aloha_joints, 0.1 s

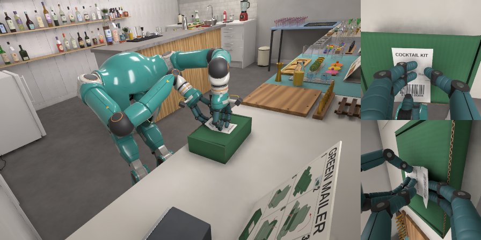R joints 102 28 -55 111 32 -101 -107, 555 78 904, 72 18 -68, -66 -15 -74, 19, tips 0 -17 145, 12 19 148, -12 20 146. L joints 124 40 -75 65 -85 98 -25, 617 73 891, 0 6 -100, 22 -97 -6, 12, tips 0 14 144, 12 -15 146, -12 -15 147. Torso joints 344. Base. Camera 1108 -488 1326, -71 52 -47, 63 77 -11
[2.162, 0.701, -1.315, 1.132, -1.489, 1.709, -0.442, 0.09, 0.000, 0.014, 0.144, 0.012, -0.015, 0.146, -0.012, -0.015, 0.147, 1.779, 0.483, -0.956, 1.938, 0.563, -1.766, -1.866, 0.15, 0.000, -0.017, 0.145, 0.012, 0.019, 0.148, -0.012, 0.020, 0.146, 0.344, 0.000, 0.000, 0.000]

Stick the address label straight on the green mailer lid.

[2.156, 0.699, -1.322, 1.127, -1.496, 1.706, -0.443, 0.13, 0.000, 0.018, 0.147, 0.012, -0.015, 0.146, -0.012, -0.015, 0.146, 1.778, 0.485, -0.955, 1.964, 0.569, -1.790, -1.853, 0.14, 0.000, -0.017, 0.145, 0.012, 0.017, 0.146, -0.012, 0.017, 0.146, 0.344, 0.000, 0.000, 0.000]
